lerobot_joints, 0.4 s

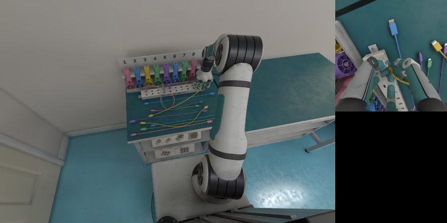R joints 16 42 86 0 53 -126, 643 -168 57, -1 0 -100, -33 94 1, 12, tips 0 -15 145, 12 -4 143, 7 9 143, -9 12 144, -12 -4 143. Torso joints 622. Base. Head -10 56. Camera 13 174 756, 55 -10 -83, -17 -99 0
{"j1.pos": 16.1, "j2.pos": 41.7, "j3.pos": 86.0, "j4.pos": 0.1, "j5.pos": 52.6, "j6.pos": -125.6, "grip.pos": 8, "thumb_x.pos": 0.0, "thumb_y.pos": -15.3, "thumb_z.pos": 144.7, "index_x.pos": 11.7, "index_y.pos": -3.7, "index_z.pos": 143.1, "middle_x.pos": 7.4, "middle_y.pos": 9.2, "middle_z.pos": 143.0, "ring_x.pos": -8.8, "ring_y.pos": 11.7, "ring_z.pos": 144.2, "little_x.pos": -11.8, "little_y.pos": -3.7, "little_z.pos": 143.4, "t1.pos": 621.8, "forward.pos": 0.0, "left.pos": 0.0, "turn_left.pos": 0.0, "pan.pos": -9.8, "tilt.pos": 55.8}

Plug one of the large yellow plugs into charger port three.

{"j1.pos": 15.9, "j2.pos": 42.8, "j3.pos": 84.0, "j4.pos": 0.2, "j5.pos": 53.4, "j6.pos": -125.3, "grip.pos": 0, "thumb_x.pos": 0.0, "thumb_y.pos": -11.6, "thumb_z.pos": 142.8, "index_x.pos": 8.1, "index_y.pos": -2.8, "index_z.pos": 140.7, "middle_x.pos": 3.9, "middle_y.pos": 5.5, "middle_z.pos": 140.6, "ring_x.pos": -4.9, "ring_y.pos": 7.5, "ring_z.pos": 141.6, "little_x.pos": -6.6, "little_y.pos": -1.8, "little_z.pos": 140.9, "t1.pos": 621.8, "forward.pos": 0.0, "left.pos": 0.0, "turn_left.pos": 0.0, "pan.pos": -9.9, "tilt.pos": 55.7}
